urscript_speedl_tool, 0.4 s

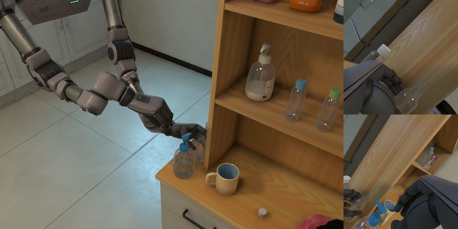R -32 692 817, 36 93 -5, 92 -36 -13, 15, tips 15 32 124, 22 61 125, 5 62 125, -12 62 122, -31 63 109. L 110 857 888, 48 11 -87, -88 4 -48, 49, tips 15 -14 125, 23 -77 125, 5 -78 125, -13 -77 122, -34 -75 110. Base. Camera 1837, 0 63 78, 100 0 0

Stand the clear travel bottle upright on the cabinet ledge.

speedl(in_tool([0.000, 0.000, 0.000, 0.00, 0.00, 0.00]), a=5) # right
rq_move(216) # right
set_thumb([0.000, 0.000, 0.000]) # right
set_index([0.000, 0.000, 0.000]) # right
set_middle([0.000, 0.000, 0.000]) # right
set_ring([0.000, 0.000, 0.000]) # right
set_little([0.000, 0.000, 0.000]) # right
speedl(in_tool([0.009, 0.000, -0.001, 0.00, 0.00, 0.00]), a=5) # left
rq_move(116) # left
set_thumb([0.000, 0.000, 0.000]) # left
set_index([0.000, 0.000, 0.000]) # left
set_middle([0.000, 0.000, 0.000]) # left
set_ring([0.000, 0.000, 0.000]) # left
set_little([-0.002, -0.004, 0.000]) # left
set_base([0.000, 0.000, 0.000])
